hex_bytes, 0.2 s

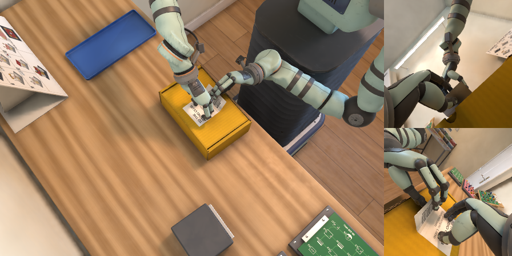R 14 893 446, -1 100 -2, 58 -1 -82, 31, tips 8 19 103, 18 62 105, 3 63 105. L 56 880 480, -73 40 -55, 30 91 27, 11, tips 13 -29 104, 18 -52 105, 3 -53 104. Base. Camera 979, -1 92 40, 100 1 0

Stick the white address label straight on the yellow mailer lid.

8008008008008008008F4800800800800800800800800800800800800800800800BFD7F982A80680080080080080D806800800800
